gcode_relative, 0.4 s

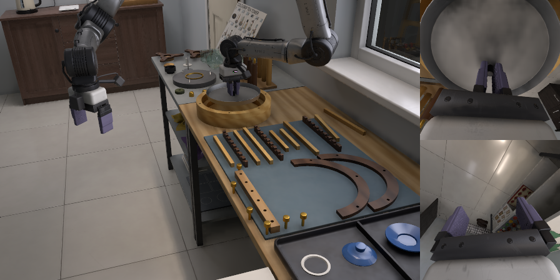R 558 -85 198, 0 0 -100, 0 100 0, 94. L -67 -18 92, -1 0 -100, 77 -64 0, 13. Base. Camera 1213 772 669, -72 -51 -46, -56 83 -4

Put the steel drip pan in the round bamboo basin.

T2 G91 G1 X-0.6 Y-0.5 Z-34.3 A0.0 B0.0 C0.0 S0.0
